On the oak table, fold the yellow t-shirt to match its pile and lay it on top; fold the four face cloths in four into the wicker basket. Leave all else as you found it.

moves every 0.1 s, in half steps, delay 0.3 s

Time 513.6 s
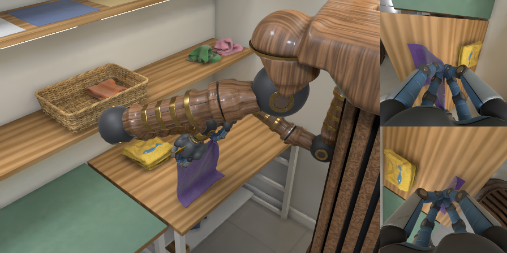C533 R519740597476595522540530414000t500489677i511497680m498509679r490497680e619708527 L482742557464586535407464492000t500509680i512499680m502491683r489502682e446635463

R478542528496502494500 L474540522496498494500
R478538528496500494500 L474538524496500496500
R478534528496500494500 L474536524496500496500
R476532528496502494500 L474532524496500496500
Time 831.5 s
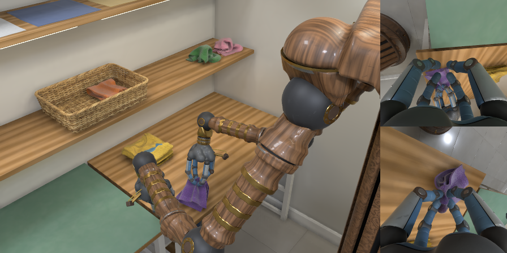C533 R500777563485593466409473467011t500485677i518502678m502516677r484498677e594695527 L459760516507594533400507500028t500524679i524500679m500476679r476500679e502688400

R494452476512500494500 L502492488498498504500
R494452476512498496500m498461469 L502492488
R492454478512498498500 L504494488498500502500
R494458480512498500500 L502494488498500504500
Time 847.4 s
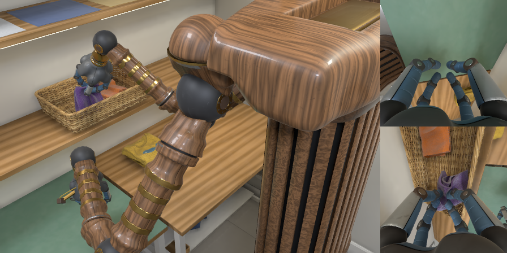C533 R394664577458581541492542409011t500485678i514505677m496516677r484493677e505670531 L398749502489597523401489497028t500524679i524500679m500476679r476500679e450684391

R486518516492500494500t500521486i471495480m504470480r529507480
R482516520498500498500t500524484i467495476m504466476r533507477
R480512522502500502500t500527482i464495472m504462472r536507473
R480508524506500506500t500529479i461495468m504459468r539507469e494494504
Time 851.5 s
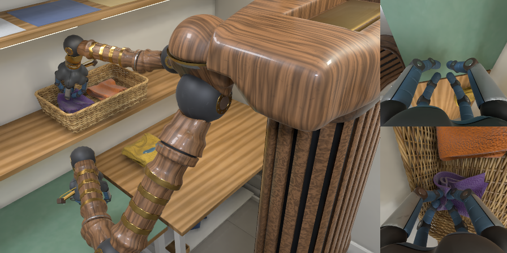C533 R362686609467589532496532405012t500485678i515505678m496516678r484494677e485624553 L398749502489597523401489497028t500524679i524500679m500476679r476500679e450684390

Rt500525483i467495475m504465475r533507476
R512496498t500528480i462495470m504461470r538507471
Rt500530478i460495467m504459467r540506468
Rt500529479
R510496498t500526482i464495472m504463472r535506473
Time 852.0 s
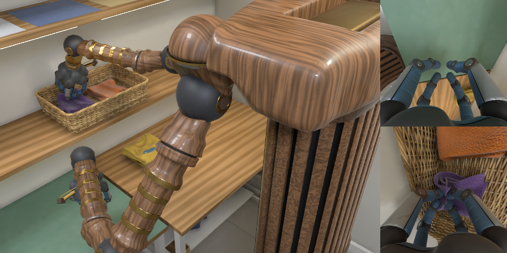C533 R362686609467589531496532405012t500485678i515505678m496516678r484494677e485624553 L398749502489597523401489497028t500524679i524500679m500476679r476500679e450684390

Rt500521487i471495480m504470480r529506481
Rt500516491i479495486m504477486r521506487
R508496498t500514492i481495488m504480488r518506489
R508498498t500517490i477495485m504476485r523507486
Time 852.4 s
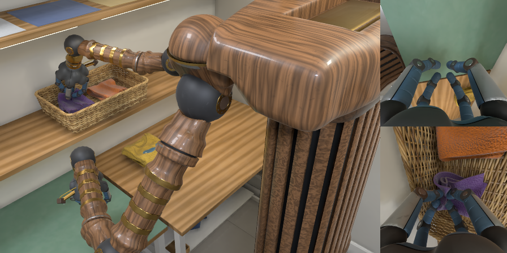C533 R362686609467589532496532405011t500485678i515505678m496516678r484494677e485626552 L399749502489597523401489497028t500524679i524500679m500476679r476500679e450684390

R510504496t500520487i472495481m504471481r527507482
R512508496t500523485i468495477m504467477r531507478
R512512494t500526482i465495473m504463473r535507474
R514514492t500528480i462495469m504460469r538506470
R516514490t500529480
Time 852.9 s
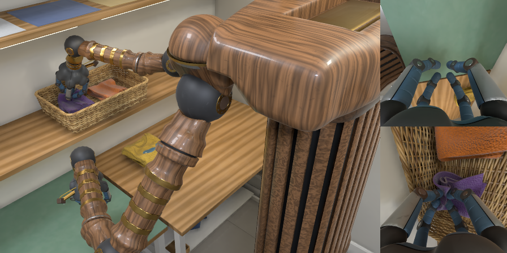C533 R363687608467589531496532405012t500485678i515505678m496517678r484493677e485627552 L399749502489597523401489497028t500524679i524500679m500476679r476500679e450684390

R516512490t500528480i462495470
R518510488498500498500t500529479i461495468m504459468r539506469
R518508486496500496500
R518506486494500494500
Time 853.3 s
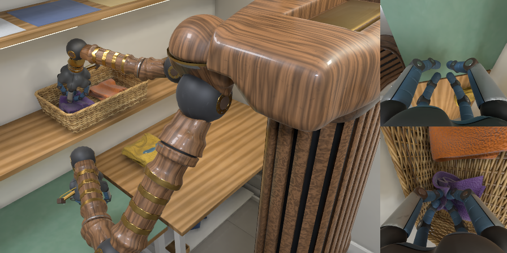C533 R364689607467589532496532405011t500485678i515505677m496516678r484494677e487633551 L399749502489597523401489497028t500524679i524500679m500476679r476500679e450684390

R520504486494500494500
R520504486494500494500
R518502488494500494500
R516500490496500494500
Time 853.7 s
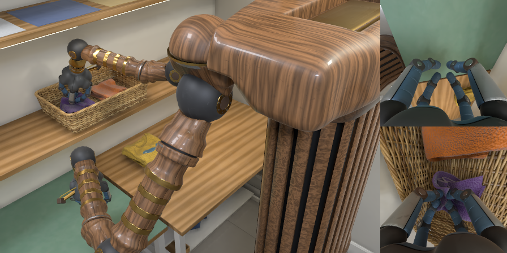C533 R367689605469590530497530405011t500485678i515505677m496516678r484494677e487636550 L399749502489597523401489497028t500524679i524500679m500476679r476500679e450684390

R514502492496500494500
R510502496
hold
hold
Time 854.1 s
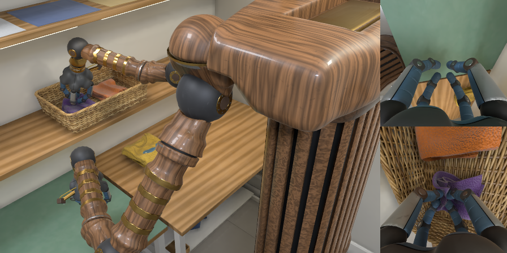C533 R369689602472592527498527404011t500485678i515505677m496516678r484494677e488637549 L399749502489597523401489497028t500524679i524500679m500476679r476500679e450684390

R508500500
R506500500t500520485i471495477m504469477r529506478
R506500502500500500500t500497496i498495493m504496493r503506494
R506498502t500478500i523495500m504521500r478506501
R504496502t500474502i528495502m504527502r472507503
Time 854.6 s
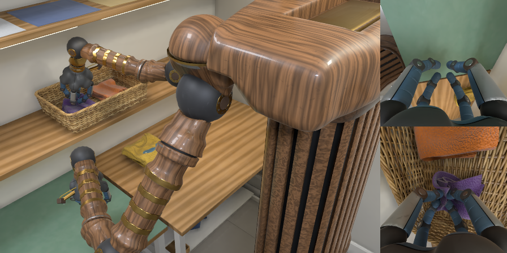C533 R369689602472592526498527404011t500485678i515505677m496516678r484494677e487636549 L399749502489597523401489497028t500524679i524500679m500476679r476500679e450684390

Rt500473502i529496503m503529503r470507504
R504494502502500500500t500486501i521498502m501515502r484503502
R504494502502500502500t500497501i515499502m500509502r496501501
R504494502t500503500i511499502r502499500
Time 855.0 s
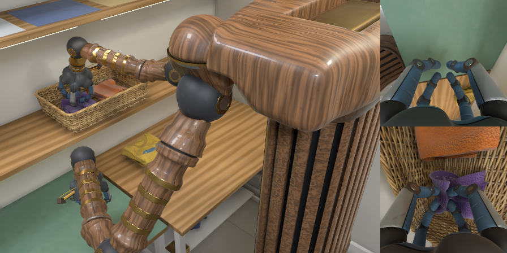C533 R369689602472593526498527404044t500467677i530501676m500530677r469498677e487635549 L398749502489597523401489497028t500524679i524500679m500476679r476500679e450684390

R504496502t500503500i508499502m499504501r503499500
R504496504t500502500i506499502m499502501
R504496502i503499502
R504494502502500502500i501499502m499500500
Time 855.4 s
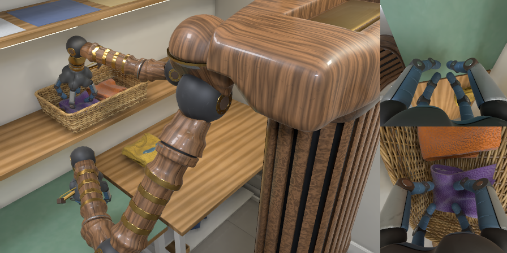C533 R368688603472592527498527404070t500455679i547500678m501545679r455501679e487635549 L399749502489597523401489497028t500524679i524500679m500476679r476500679e450684390

R504494502i500499502
R504494502i498499501m499499500
R502494502i497499501m499499500
R502494502i497500500m499498500
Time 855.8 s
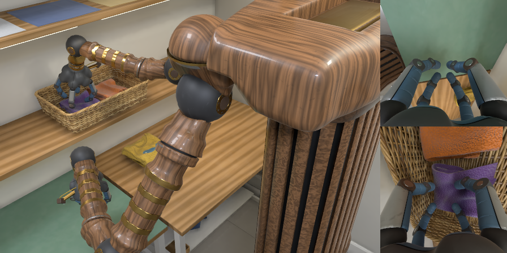C533 R368687603472592527497528404069t500457679i549500679m501546679r457500679e487634550 L398749502489597523401489497028t500524679i524500679m500476679r476500679e450684390

Ri497500500m500498500
R504494502502500502500i497501499
R504492500i497501499
R504488498504500504500i497501499
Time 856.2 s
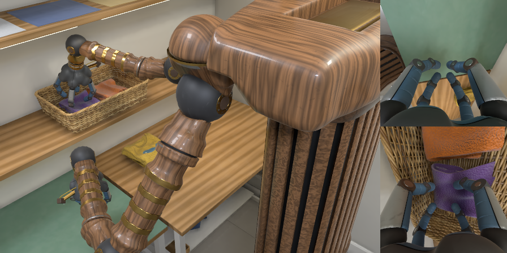C533 R368686604472592528497528404068t500457679i547499680m500545679r457500679e487633550 L399749502489597523401489497028t500524679i524500679m500476679r476500679e450684390

R506480498506500508500
R510476496508500510500e508534482
R512472496510500510500
R512468492510500510500
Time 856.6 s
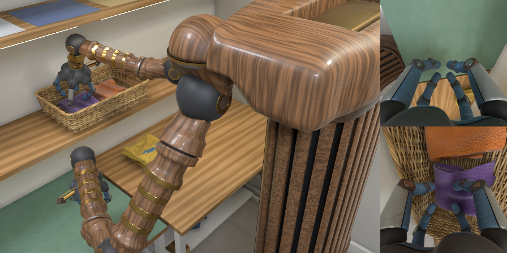C533 R367685604470591529497530405066t500457679i543500679m500543679r457500679e487634549 L398749502489597523401489497028t500524679i524500679m500476679r476500679e450684390

R512466490512500512500
R516466488512500512500
R522468484512500512500
R526468480512500512500
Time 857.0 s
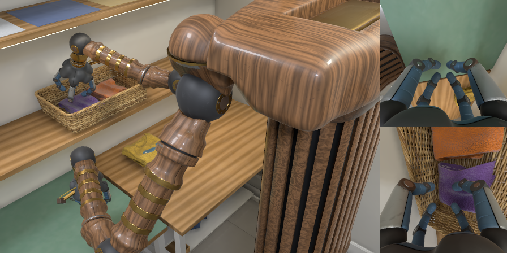C533 R368679603463586535495536407066t500457679i543500679m500543679r457500679e490645545 L399749502489597523401489497028t500524679i524500679m500476679r476500679e450684390

R528470478512500512500
R530470476512500512500
R530472476510502510500
R528476478508502510500
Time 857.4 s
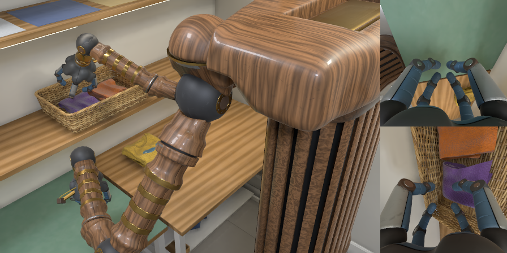C533 R372672600455579543491544410066t500457679i543500679m500543679r457500679e496656541 L399749502489597523401490497028t500524679i524500679m500476679r476500679e450684390

R526480478508500508500
R524482480508500506500
R522484484506500506500
R514490492
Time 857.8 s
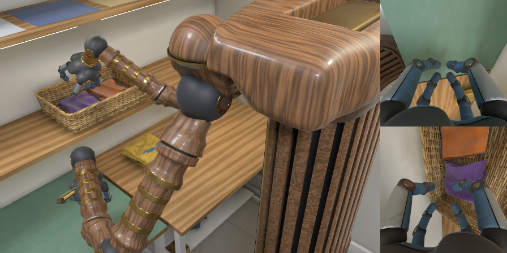C533 R377665595449571549487549414066t500457679i543500679m500543679r457500679e502666537 L399749502489597523401489497028t500524679i524500679m500476679r476500679e450684391

hold
hold
hold
hold
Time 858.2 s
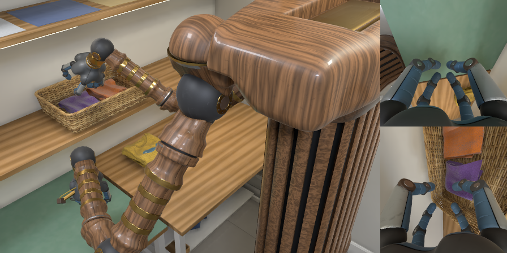C533 R381662592446567551485552416066t500457679i543500679m500543679r457500679e506671535 L399749502489597523401489497028t500524679i524500679m500476679r476500679e450684391

hold
R502498500
R500498502
R500498502
hold
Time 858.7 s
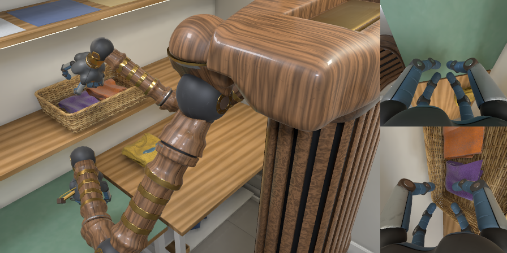C533 R381662592446567551485552416066t500457679i542500679m500543679r457500679e505670535 L398749502489597523401489497028t500524679i524500679m500476679r476500679e450684391

hold
R506496498i498500500m500499500
R520492494502500502500t500506500i493500500m500493500r506500500e504508490
R534486488t500512500i488500500m500488500r511500500
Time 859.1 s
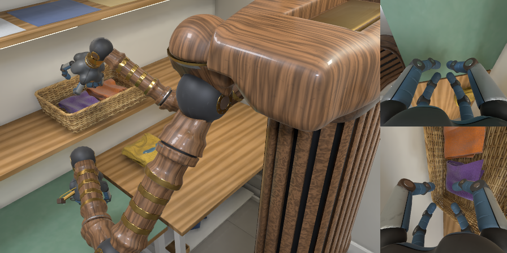C533 R380663592446567551485552416066t500457679i543500679m500543679r457500679e505670536 L398749502489597523401489497028t500524679i524500679m500476679r476500679e450684391

R544484484504500504500t500512500i494500500m500488500r512500500
R548482482504500504500t500505500i494500500m500494500r505500500
R550482482504500504500i498500500r502500500
R552480484t500504498i491500497m500494497r506500498
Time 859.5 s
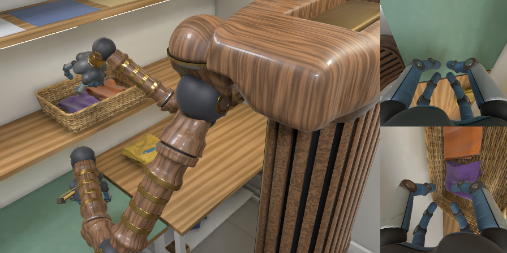C533 R383661591446566552485553417055t500463679i537500679m500538679r462500679e507672534 L398749502489597523401489497028t500524679i524500679m500476679r476500679e450684391

R556482484502500502500t500502500i498500500m500498500r502500500
R558480486504502504500t500503499i495500498m500495498r504500498
R562482488t500505498i492500497m500491497r508500497
R564482490502500502500t500499501i501500501m500501501r500500501
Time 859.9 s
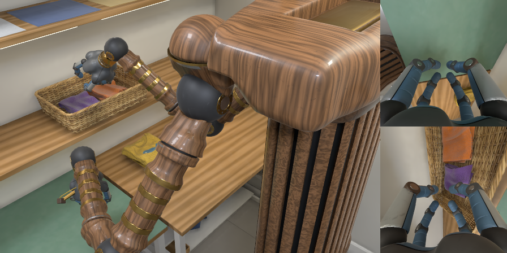C533 R394657587444563554483555418042t500469679i531500679m500531679r468500679e513679532 L399749502489597523401489497028t500524679i524500679m500476679r476500679e449684391

R568484498502500500500
R570486504i506500502m500506502e522518494
R572490510500502498500t500499500
R574492516500504498500r499500500
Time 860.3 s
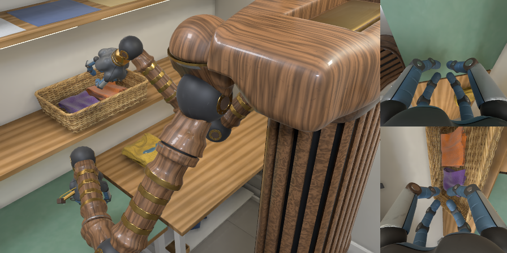C533 R406653584442560555481556419030t500474677i524500677m500524677r475500677e520685531 L399749502489597523401490497028t500524679i524500679m500476679r476500679e449684391

R576494528498504496500
R578496534498504496500
R578502542498506496500
R578504548498506494500
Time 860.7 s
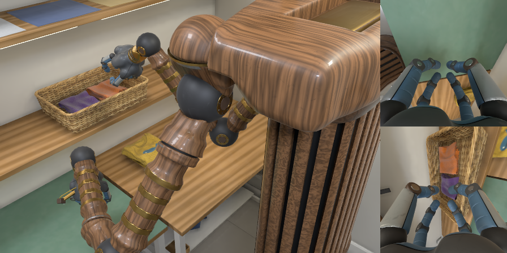C533 R422651586443560556481557420039t500471679i530500679m500529679r471500679e526690531 L399749502489597523401489497028t500524679i524500679m500476679r476500679e449684391

R578506552498506494500
R578506556498508494500
R578508560498508494500e518508514
R578510562496506494500
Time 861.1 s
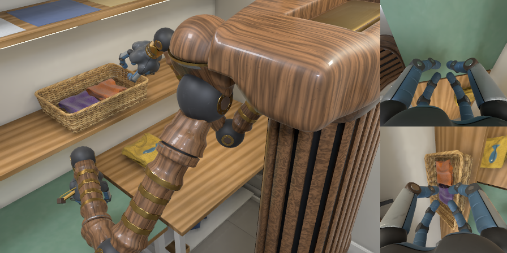C533 R438651595447562557480556420039t500471679i530500679m500530679r471500679e532693534 L399749502489597523401489497028t500524679i524500679m500476679r476500679e449684391

R574512564496506496500
R572512566498506496500
R570512566498506496500
R568512566498508496500
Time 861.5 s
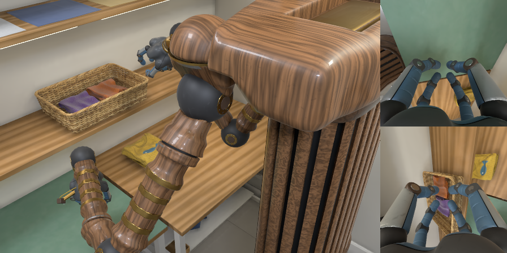C533 R455654607452566558479555419039t500471679i530500679m500530679r471500679e537695538 L399749502489597523401489497028t500524679i524500679m500476679r476500679e449684391

R566512564496508496500
R564512562496506496500
R560512560496508498500e506498518
R558512560496508498500e504496516
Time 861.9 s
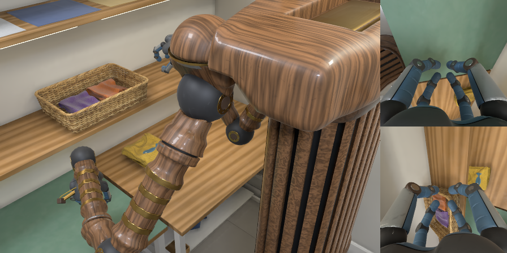C533 R470657622456568559477555420039t500471679i530500679m500530679r471500679e542697543 L399749502489597523401489497028t500524679i524500679m500476679r476500679e449684391

R554512558496508498500e504496520
R554512556496508498500
R552510554496508498500
R550510552496508498500
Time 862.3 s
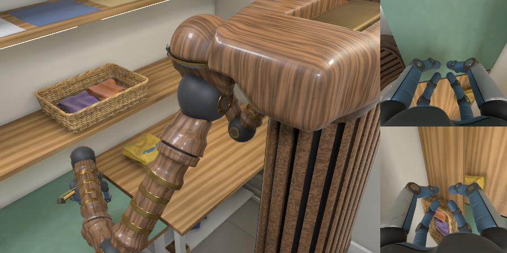C533 R483660636461571558474552419039t500471679i530500679m500530679r471500679e544696548 L399749502489597523401489497028t500524679i524500679m500476679r476500679e449684391

R548510550496508498500
R544508548496506500500
R540508546496506500500
R540508544496508500500
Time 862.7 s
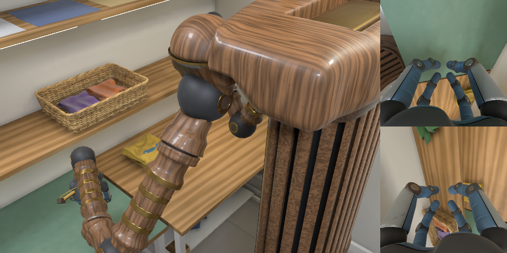C533 R494663648465574558470550419039t500471679i530500679m500530679r471500679e546695553 L399749502489597523401489497028t500524679i524500679m500476679r476500679e449684390

R538508540496508500500e492490518
R536508538496506498500
R532508534496506498500
R530506532496506500500
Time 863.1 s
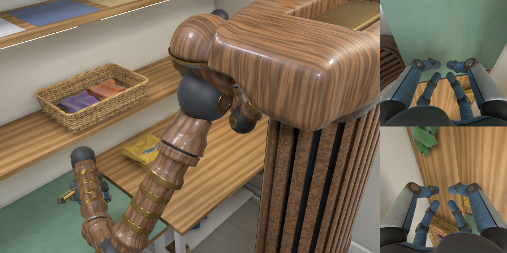C533 R503665658469576557466547419039t500471679i530500679m500530679r471500679e546694558 L399749502489597523401489497028t500524679i524500679m500476679r476500679e449684390

R530506530498506500500
R526504526498504500500
R516502516
R506500504500502500500
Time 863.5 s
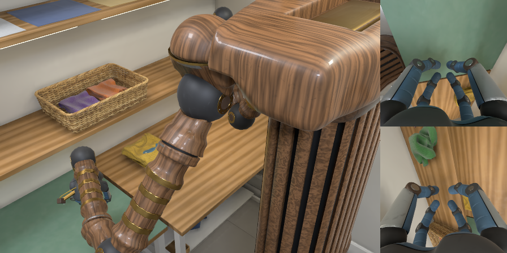C533 R510667666472578555462544419039t500471679i530500679m500530679r471500679e545692562 L399749502489597523401489497028t500524679i524500679m500476679r476500679e449684390

hold
R502498498
hold
hold
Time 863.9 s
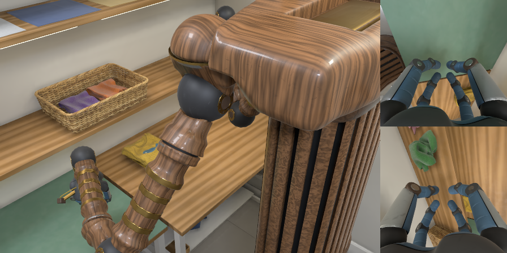C533 R513668670473579555461543419039t500471679i530500679m500530679r471500679e546691564 L399749502489597523401489497028t500524679i524500679m500476679r476500679e449684390

hold
R502500500
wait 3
B500496500
B500486500
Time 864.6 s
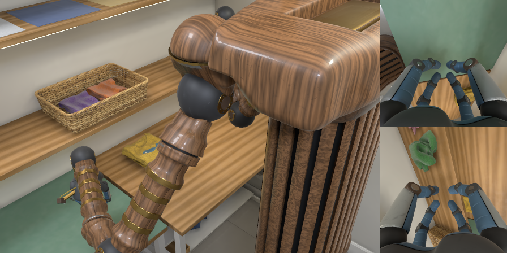C533 R513668670473579555461544419039t500471679i530500679m500530679r471500679e546691564 L399749502489597523401489497028t500524679i524500679m500476679r476500679e449684390

B501471500
B501457500
R514506510 B501448500
B501445500
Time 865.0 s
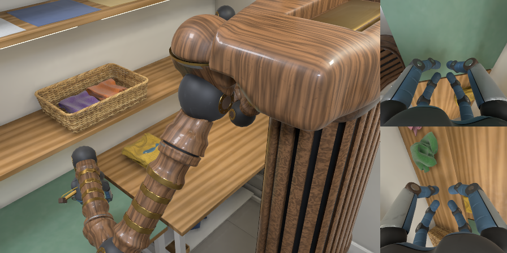C533 R514667671473579556461544419039t500471679i530500679m500530679r471500679e547691566 L400749504489597523401490497028t500524679i524500679m500476679r476500679e451684392

B501447500
B500455500
B500467500
B500482500
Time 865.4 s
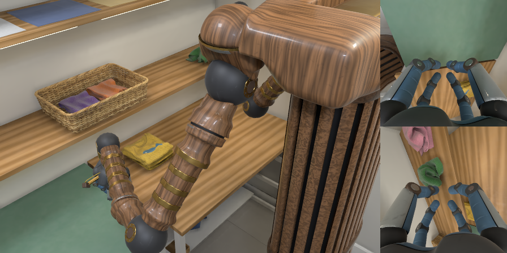C533 R532669690473579555460543419039t500471679i530500679m500530679r471500679e562691582 L418749523489597523401489497028t500524679i524500679m500476679r476500679e465684408

hold
hold
hold
hold
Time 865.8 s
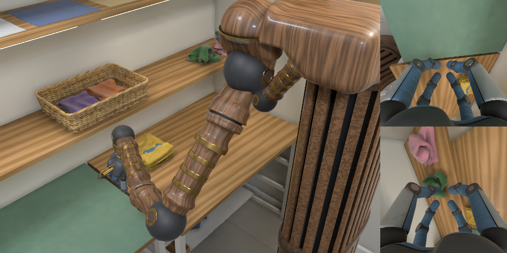C533 R540668699473579555461543419039t500471679i530500679m500530679r471500679e573691593 L426749531489597523401489497028t500524679i524500679m500476679r476500679e476684419

hold
hold
hold
hold
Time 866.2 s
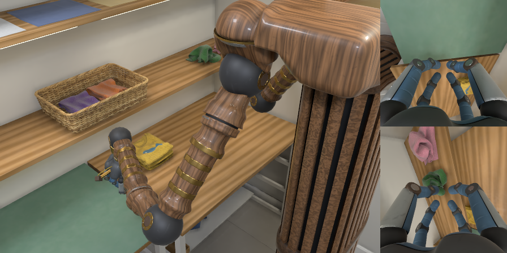C533 R538668697473579556461544419039t500471679i530500679m500530679r471500679e572691592 L425749530489597523401490497028t500524679i524500679m500476679r476500679e476684419

hold
R504504508498500500500t500502500i498500500m500498500r502500500
R508510520496502498500t500502499i496500498m500496498r504500498
R512512528496502498500t500511495i483500492m500484492r517500492
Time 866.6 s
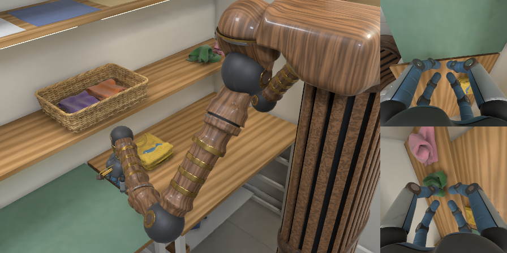C533 R540668698473579555460543419039t500471679i530500679m500530679r471500679e573691593 L426749531489597523401489497028t500524679i524500679m500476679r476500679e476684419

R514516532494502496500t500501500i499500500m500499500r501500500
R514518536494504496500t500507497i490500496m500490496r510500496
R512518538494504496500t500496503i506500504m500507504r494500504
R514520540492504496500t500502499i497500499m500497499r503500499
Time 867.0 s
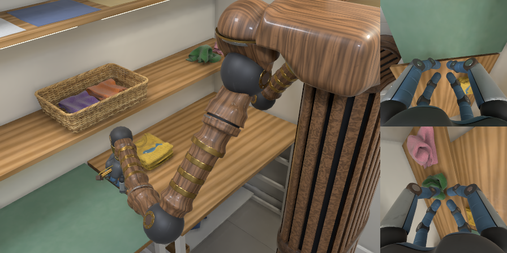C533 R541670703475581553460542418024t500477676i521500675m500521675r480500675e572690595 L425749530489597523401489497028t500524679i524500679m500476679r476500679e476684419

R514520544492504496500t500509496i487500494m500488494r513500494
R516520544492504496500t500500501i500500501m500500501r500500501
R516520544494504496500t500503499i495500498m500496498r505500498
R514520542494504496500t500492504i512500506m500511506r488500506
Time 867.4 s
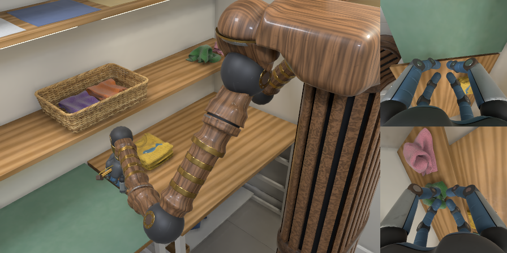C533 R543675711479585549459538417024t500477677i521500676m500521676r480500676e571686601 L425749530489597523401489497028t500524679i524500679m500476679r476500679e476684419

R512518538494504496500e490476526
R512518534494504496500e490478524
R512516532494504496500r496500501
R510512528496502498500
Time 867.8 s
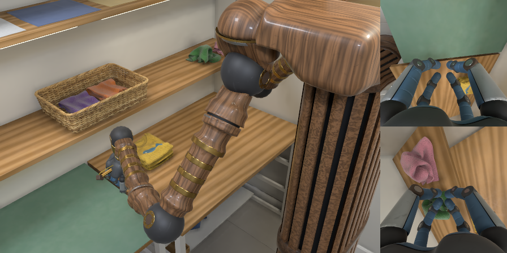C533 R546680721483588544458534416023t500478677i519500676m500520676r481500676e570682607 L425749530489597523401489497028t500524679i524500679m500476679r476500679e476684419

R508508522498502498500
R508506510
R504500502
hold
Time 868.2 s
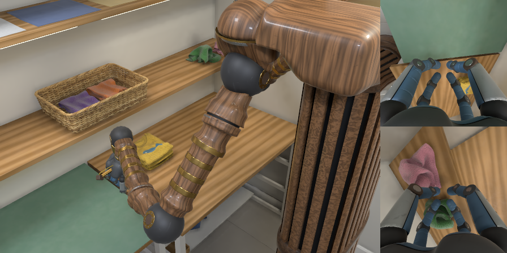C533 R548684728486590540457531415031t500474679i525500679m500525679r475500679e569677613 L425749530489597523401489497028t500524679i524500679m500476679r476500679e476684419

hold
R500500504498502500500
R496502510496504500500
R494504514494504502500
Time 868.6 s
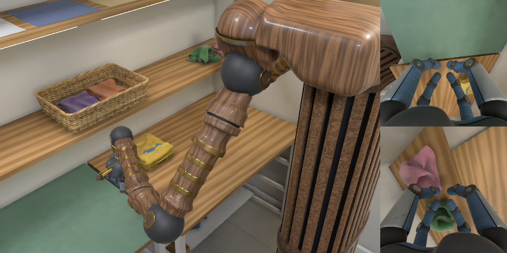C533 R548684729487591540457532415031t500474679i525500679m500525679r475500679e569677614 L425749530489597523401489497028t500524679i524500679m500476679r476500679e476684419

R494504516492504502500
R492506518492506500500
R492508520492506500500
R492512520492506500500
